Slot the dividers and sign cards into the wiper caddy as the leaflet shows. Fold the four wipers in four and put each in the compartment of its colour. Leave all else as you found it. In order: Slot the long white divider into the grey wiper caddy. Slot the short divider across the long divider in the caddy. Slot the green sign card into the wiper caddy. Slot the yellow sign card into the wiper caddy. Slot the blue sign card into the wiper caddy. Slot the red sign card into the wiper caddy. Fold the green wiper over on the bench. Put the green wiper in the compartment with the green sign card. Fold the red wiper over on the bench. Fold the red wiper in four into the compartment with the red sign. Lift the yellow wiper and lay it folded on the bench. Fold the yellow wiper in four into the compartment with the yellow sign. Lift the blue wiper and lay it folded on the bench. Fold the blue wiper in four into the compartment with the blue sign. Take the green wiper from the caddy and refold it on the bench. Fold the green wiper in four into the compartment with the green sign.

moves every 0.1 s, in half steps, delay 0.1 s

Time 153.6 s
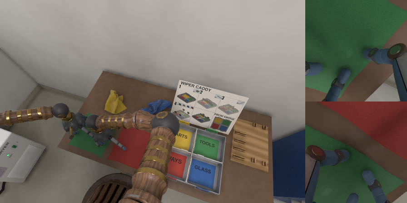C562 R430772324500600500446500416045t500468679i646500657m500532679r356500660e518652300 L382772342500600500446500416044t500532678i644500659m500469678r354500658e296660299

Rt500505500m500495500r498500498 L500504498t500496501i502500498m500503501
R501502498 L500502498
Rt500505500 Lt500496501m500504501
Rt500504500m500496500 Lt500495500m500504500
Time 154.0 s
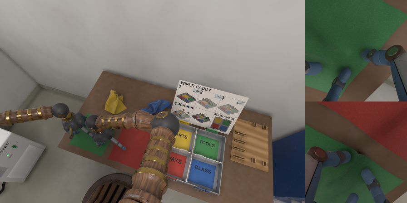C562 R430773325500600500446500416035t500473678i646500657m500528678r357500660e518652300 L382772342500600500446500416036t500528679i643500660m500472679r354500658e296660299

Rt500504500m500496500 Lt500495500m500505500
Rt500504500m500496500 L501504498t500495500m500505500
Rt500504500m500496500 Lt500496500m500504500
Rt500504501m500496501 Lt500496500m500504500
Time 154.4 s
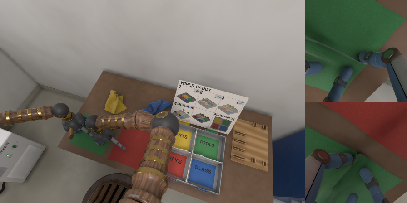C562 R430773325500600500446500416025t500479678i646500657m500523678r357500660e518652300 L383772342500600500446500416024t500521678i643500660m500478678r354500658e296661300

Rt500504501m500496501 Lt500496501m500504501
Rt500504500m500496500 Lt500496501
Rt500505500m500495500 Lt500496501m500504501
Rt500505500m500495500 Lt500495500m500505500
